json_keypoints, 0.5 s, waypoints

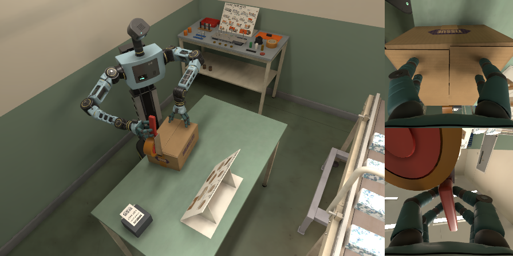R 681 -225 349, 83 55 12, -54 84 -4, 15, tips 18 -19 131, 19 12 129, -19 17 130, -19 -14 130. L 538 6 167, 13 -21 -97, 84 55 0, 110, tips 18 64 131, 19 -63 131, -19 -63 131, -19 63 131. Base. Camera 1640 -492 1338, -61 33 -72, 53 85 -6
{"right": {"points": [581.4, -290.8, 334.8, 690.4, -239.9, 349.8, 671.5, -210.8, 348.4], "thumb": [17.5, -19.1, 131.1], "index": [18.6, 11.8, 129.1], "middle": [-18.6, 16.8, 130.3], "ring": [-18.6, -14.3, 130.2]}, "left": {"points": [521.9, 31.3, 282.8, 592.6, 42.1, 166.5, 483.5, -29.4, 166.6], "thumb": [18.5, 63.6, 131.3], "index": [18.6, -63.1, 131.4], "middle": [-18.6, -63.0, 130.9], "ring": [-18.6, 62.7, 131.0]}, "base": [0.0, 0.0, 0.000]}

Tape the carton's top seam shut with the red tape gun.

{"right": {"points": [560.8, -255.9, 337.1, 664.2, -196.5, 353.8, 653.5, -180.1, 349.5], "thumb": [18.7, 14.6, 112.7], "index": [17.6, -24.4, 101.9], "middle": [-19.6, -27.2, 98.4], "ring": [-19.6, 27.7, 97.2]}, "left": {"points": [521.9, 32.9, 272.1, 586.8, 39.0, 155.9, 490.0, -24.5, 156.1], "thumb": [19.5, 61.0, 132.4], "index": [18.6, -59.2, 132.8], "middle": [-18.6, -63.5, 130.9], "ring": [-18.6, 62.7, 130.9]}, "base": [0.0, 0.1, 0.000]}
